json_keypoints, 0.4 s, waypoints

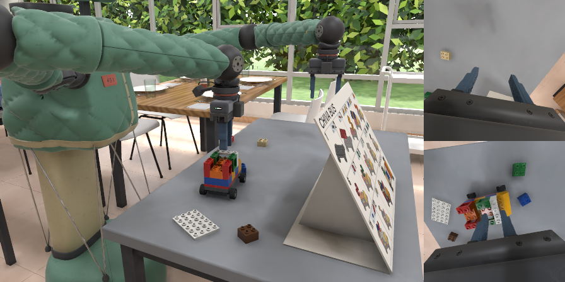R 652 -279 862, -1 -2 -100, 4 100 -2, 27. L 897 102 927, 0 0 -100, 100 -4 0, 67. Base. Camera 874 -1082 1154, -29 90 -32, 95 30 -2
{"right": {"points": [652.9, -276.8, 981.9, 651.0, -302.1, 862.3, 653.0, -255.1, 861.6]}, "left": {"points": [896.2, 102.4, 1046.5, 940.4, 100.5, 926.7, 853.1, 103.8, 926.3]}, "base": [0.0, 0.0, 0.000]}

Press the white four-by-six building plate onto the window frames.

{"right": {"points": [646.9, -360.6, 988.1, 635.1, -409.4, 868.7, 657.6, -314.7, 867.5]}, "left": {"points": [896.1, 101.9, 1046.5, 940.3, 100.1, 926.6, 853.0, 103.4, 926.3]}}
